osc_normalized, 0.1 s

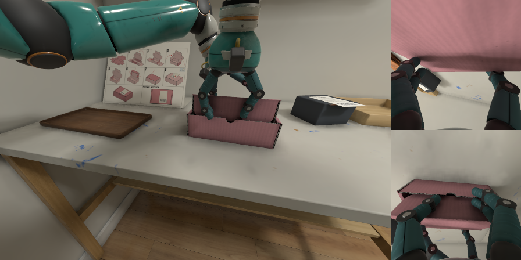R 485 8 886, 15 0 -99, -7 100 -1, 59, tips 0 -38 146, 12 37 147, -12 38 147. L 606 -16 881, 10 -49 -87, 52 77 -37, 119, tips 0 66 146, 12 -73 145, -12 -67 147. Base. Head 12 28. Camera 191 19 988, 86 18 -47, 21 -98 0

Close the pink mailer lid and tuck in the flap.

[-0.012, 0.000, 0.001, -0.006, -0.005, 0.001, 0.07, 0.000, 0.000, 0.000, 0.000, 0.000, 0.000, 0.000, 0.000, 0.000, 0.000, 0.002, -0.011, 0.034, -0.019, -0.001, -0.84, 0.000, 0.006, 0.000, 0.000, 0.000, 0.000, 0.000, 0.000, 0.000, 0.000, 0.000, 0.000, 0.000, 0.000]
